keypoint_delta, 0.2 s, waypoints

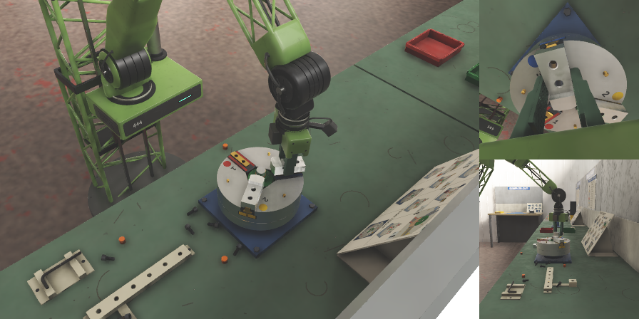R 123 706 661, 0 100 0, 20 0 -98, 32. Base. Camera 838, 2 72 70, 100 -2 0

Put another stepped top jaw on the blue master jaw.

R500506500506499470494499531 B500500500
